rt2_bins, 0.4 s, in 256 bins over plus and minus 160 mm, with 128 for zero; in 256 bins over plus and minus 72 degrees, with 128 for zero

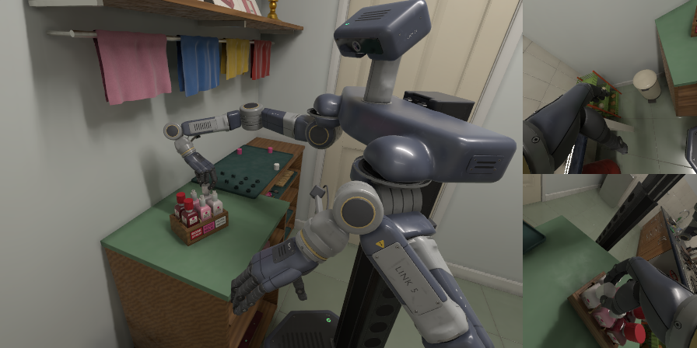R 498 -295 166, -1 0 -100, -91 42 1, 25, tips 15 27 124, 24 65 125, 6 67 125, -10 40 63, -21 39 57. L 293 293 264, 0 0 -100, -100 0 0, 96, tips 15 12 123, 21 -106 124, 4 -106 125, -13 -107 122, -28 -104 102. Base. Camera 343 619 678, -6 -89 -45, -100 5 4

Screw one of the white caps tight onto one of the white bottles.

0 128 128 128 128 128 127 231 128 129 127 128 127 128 128 127 128 128 128 125 128 129 125 128 128 128 128 128 128 0 128 128 128 128 128 128 128 128 128 128 128 128 128 128 128 128 128 128
